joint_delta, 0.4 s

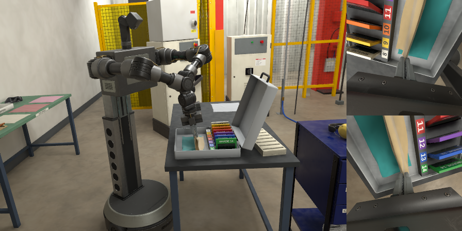R joints 95 8 -119 80 -55 3 39, 603 -81 111, 15 10 -98, 81 56 18, 3. L joints 96 5 -118 104 -69 -8 132, 486 90 112, 14 10 -99, -81 -56 -17, 2. Torso joints 793. Base. Camera 1345 -1192 662, -59 74 -31, 79 61 -6

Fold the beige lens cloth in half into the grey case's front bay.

R479567503613553383518502 L479432478522460435599498 B500500500
